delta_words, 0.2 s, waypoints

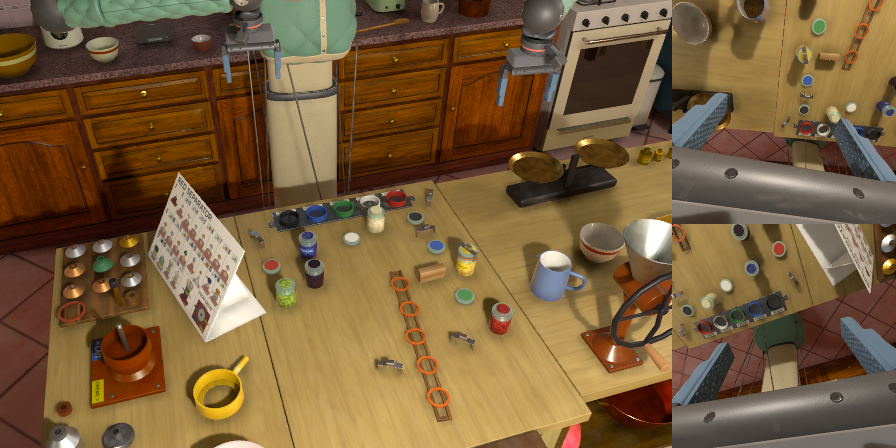R -208 719 1415, 0 100 0, -99 0 -16, 110. L 447 739 1330, 0 100 0, -99 0 -16, 110. Base. Camera 1297, 0 65 76, 100 0 0

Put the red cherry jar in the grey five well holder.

R left 1 up 1 away 1 tipaway 0 L tipaway 0 B552505513
